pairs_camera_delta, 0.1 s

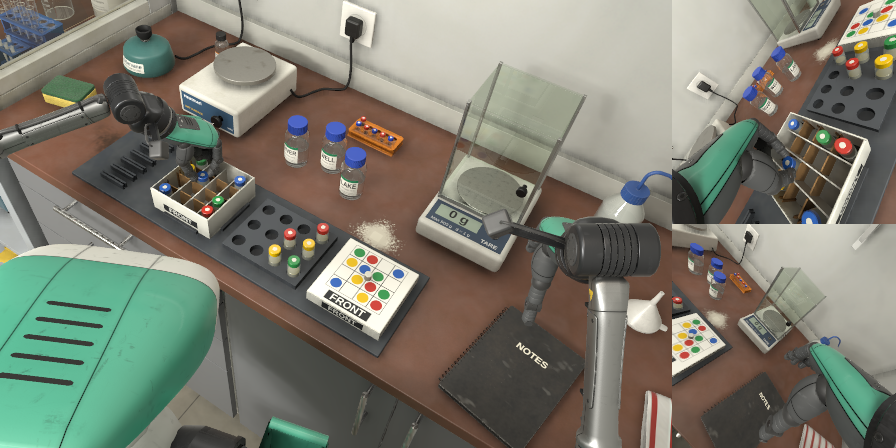R 257 72 741, -7 65 76, 30 -71 64, 96, tips 15 -12 123, 21 106 124, 4 106 125, -13 107 122, -28 104 102. L -248 -94 1061, -11 62 78, -88 31 -36, 7, tips 15 -31 124, 15 -61 126, 7 -45 63, -10 -42 56, -22 -41 51. Base. Camera 1724, 8 -65 -76

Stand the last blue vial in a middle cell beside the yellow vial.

R: position x=+0 y=+0 z=+0 | L: position x=+0 y=+0 z=+1 grip=-7 thumb thumb_x=+1 thumb_y=-6 thumb_z=-2 index index_x=+1 index_y=+6 index_z=-2 middle middle_x=+0 middle_y=+1 middle_z=+1 ring ring_x=+0 ring_y=+0 ring_z=+0 little little_x=+1 little_y=+0 little_z=+0 | base forward=+0 left=+0 turn_left=+0.0
